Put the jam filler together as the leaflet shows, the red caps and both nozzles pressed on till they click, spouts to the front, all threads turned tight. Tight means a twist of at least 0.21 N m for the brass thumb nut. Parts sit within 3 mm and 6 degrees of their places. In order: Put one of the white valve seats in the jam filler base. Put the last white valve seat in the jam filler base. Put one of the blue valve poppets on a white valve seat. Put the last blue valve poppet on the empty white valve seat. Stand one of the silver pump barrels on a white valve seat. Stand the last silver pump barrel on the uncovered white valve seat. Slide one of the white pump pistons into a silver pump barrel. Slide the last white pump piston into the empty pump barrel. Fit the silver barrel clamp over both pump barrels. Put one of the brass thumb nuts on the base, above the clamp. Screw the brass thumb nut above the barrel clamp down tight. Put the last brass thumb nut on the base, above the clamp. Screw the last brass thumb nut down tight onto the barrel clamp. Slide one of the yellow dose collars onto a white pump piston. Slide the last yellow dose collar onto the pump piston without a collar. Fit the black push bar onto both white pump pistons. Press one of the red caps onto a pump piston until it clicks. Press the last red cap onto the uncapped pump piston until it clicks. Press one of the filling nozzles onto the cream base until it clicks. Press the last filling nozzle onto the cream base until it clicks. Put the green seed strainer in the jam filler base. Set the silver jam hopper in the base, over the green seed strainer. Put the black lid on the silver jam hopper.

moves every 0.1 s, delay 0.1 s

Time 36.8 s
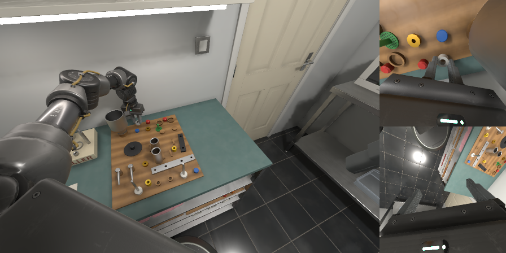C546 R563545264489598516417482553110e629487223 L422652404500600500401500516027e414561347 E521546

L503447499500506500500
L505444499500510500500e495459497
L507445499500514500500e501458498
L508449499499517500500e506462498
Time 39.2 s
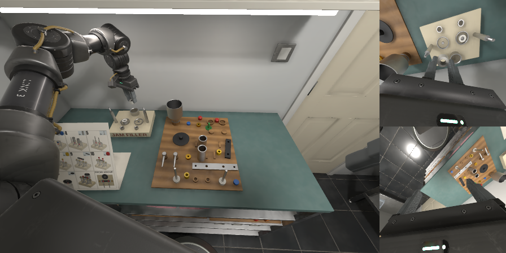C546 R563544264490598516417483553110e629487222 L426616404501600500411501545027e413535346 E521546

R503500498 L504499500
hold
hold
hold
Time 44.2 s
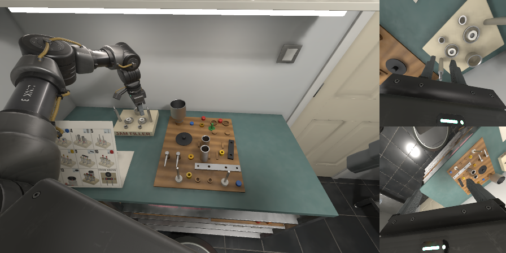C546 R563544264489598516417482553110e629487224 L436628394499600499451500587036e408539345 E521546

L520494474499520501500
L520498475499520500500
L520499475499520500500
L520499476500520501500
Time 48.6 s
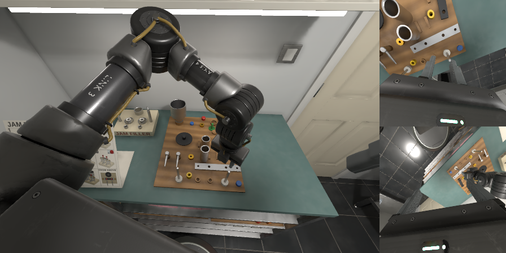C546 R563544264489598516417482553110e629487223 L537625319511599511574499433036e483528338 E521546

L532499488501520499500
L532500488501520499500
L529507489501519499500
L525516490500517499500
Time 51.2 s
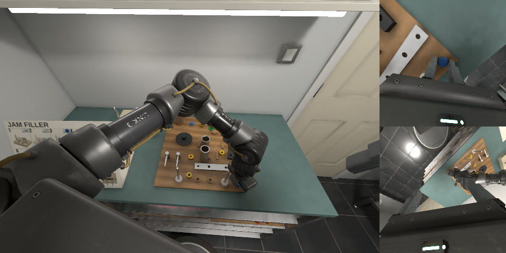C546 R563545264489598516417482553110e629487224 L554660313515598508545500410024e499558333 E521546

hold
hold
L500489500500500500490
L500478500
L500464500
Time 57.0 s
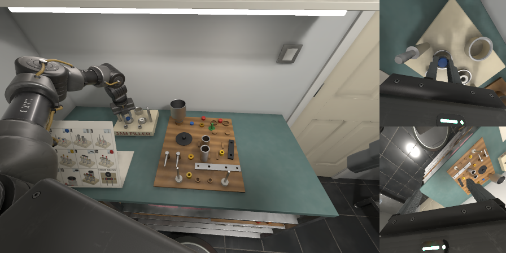C546 R563544264489598516417482553110e629487223 L410648404491599515587501548023e399552341 E521546

hold
hold
hold
hold
L500494500
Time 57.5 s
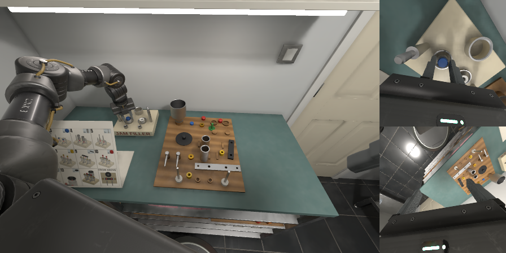C546 R563544264489598516417482553110e629487223 L410648404491599514587501548032e399552341 E521546

L500485500
L505475503501500500500
L514469507
L526467512502500501500
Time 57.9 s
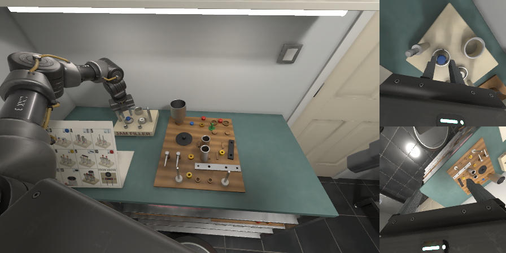C546 R563544264489598516417482553110e629487223 L411641405491598515587500548032e398549341 E521546

L538467516504501502500
L546468516504501503500
L548469512504501503500
L549473508505500503500
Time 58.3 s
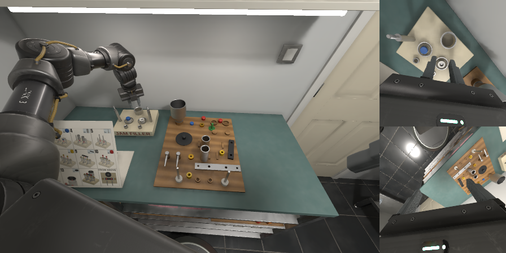C546 R563544264489598516417482553110e629487223 L429626411488597521588501547032e410541345 E521546

L552480505505500503500
L554487501505501503504
L556493498505501502500
L557496496505501503500
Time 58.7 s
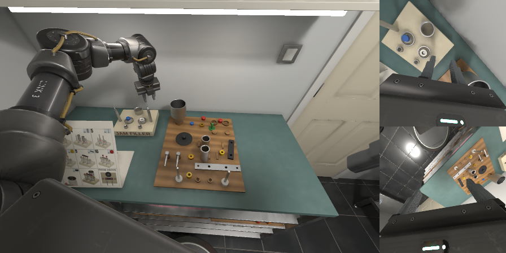C546 R563544264490598516417482553110e629487223 L451620412484595528588501547036e424538349 E521546

L556497494505501503500
L556496491506501503500e543495503
L557496490506501502500e546494501
L557496491506501502500e553491498
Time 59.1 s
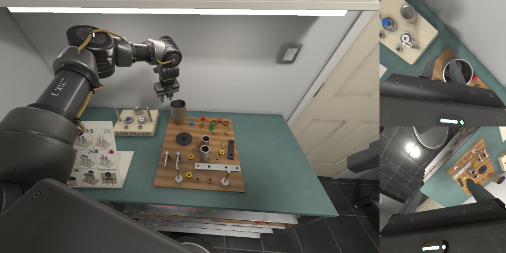C546 R563544264489598516417482553110e629487223 L474618409481591536589501546036e442536350 E521546

L556496492505501503500e556495495
L554497494505501503500e555501493
L550502495505501502500e550507492
L539513498504501501500
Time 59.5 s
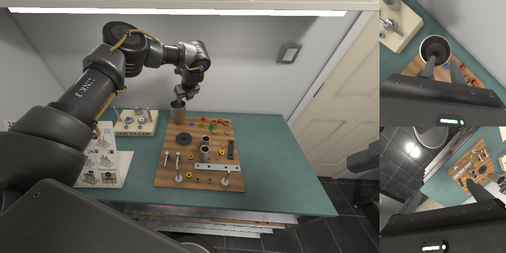C546 R563544264489598516417482553110e629487223 L494617407478588542589501545036e459535349 E521546

L523528499502500501500
L510543500
L502553500501500500500
L499555500
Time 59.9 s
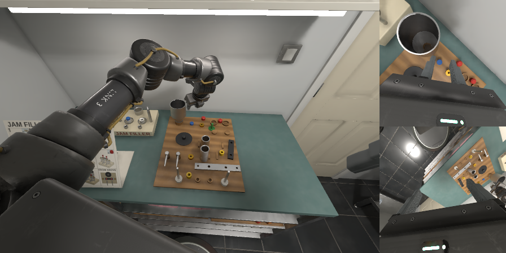C546 R563544264489598516417482553110e629487224 L503630407477587544589501545036e472544347 E521546

L499551500
L501541500
L500531499
L499518500
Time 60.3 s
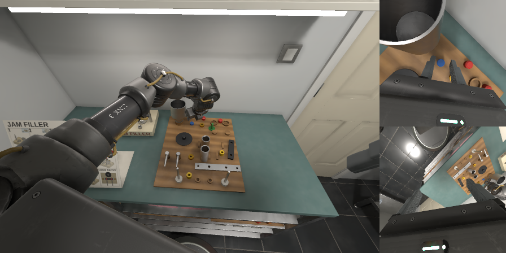C546 R563544264489598516417482553110e629487223 L503650406477587544589501545036e475559346 E521546

L500508500
L500502500
hold
hold
L500506499
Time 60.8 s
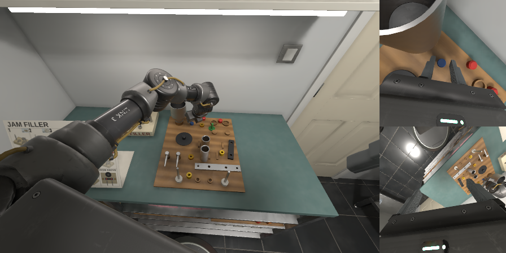C546 R563544264489598516417482553110e629487223 L503653406477587545589500545036e476563345 E521546

L500512499
L500514499e499515498
L500511500
L499507500
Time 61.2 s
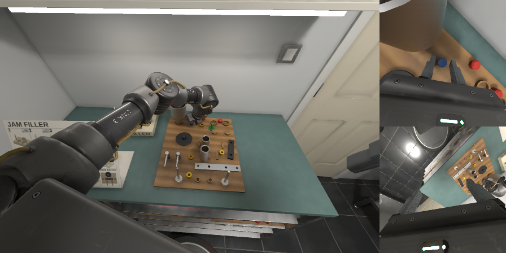C546 R563544264489598516417482553110e629487223 L503657406477587544589500545036e476568345 E521546

hold
hold
L500499500500500500479
hold
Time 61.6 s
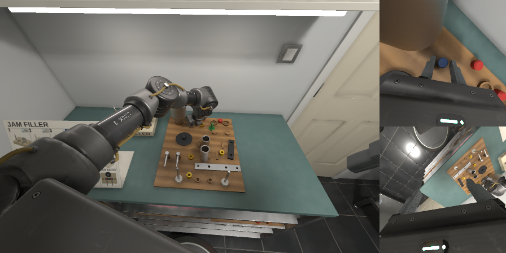C546 R563544264489598516417482553110e629487223 L503659406477587545589500545036e476568345 E521546

L500500500
hold
hold
hold
L500490500
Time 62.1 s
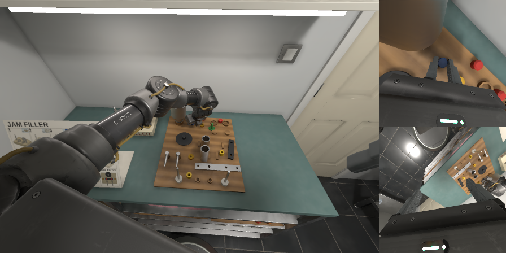C546 R563544264489598516417482553110e629487223 L503659406477587545589501545023e476568344 E521546

L500479500
L500464500
L499455500
L499446500
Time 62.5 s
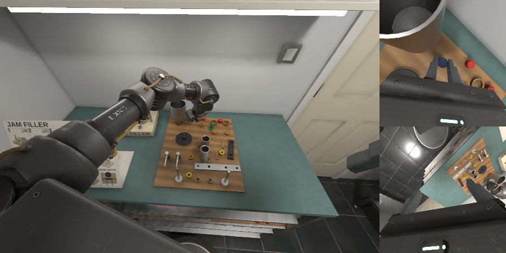C546 R563544264489598516417482553110e629487223 L503648406477587545589500545023e474562346 E521546

L500443500
L499443500
L497447501499502500500e492457498
L488459501499508500500
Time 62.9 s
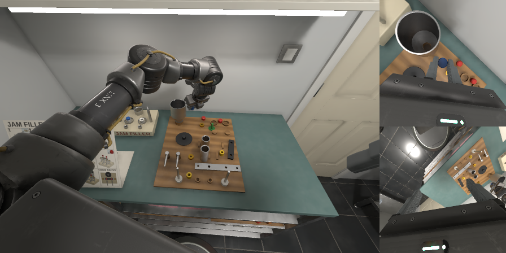C546 R563544264489598516417482553110e629487223 L503626406478587545590500544023e470547347 E521546

L477475500500513500500
L469489501500517500500
L466497502500519500500
L467501501499520499500
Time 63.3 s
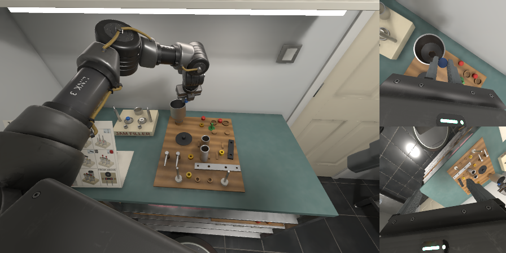C546 R563544264489598516417482553110e629487223 L492616407488587549597501523023e449534349 E521546

L468501499499520499500
L468499499500520500500
L468499499500520500500
L467500500500520500500
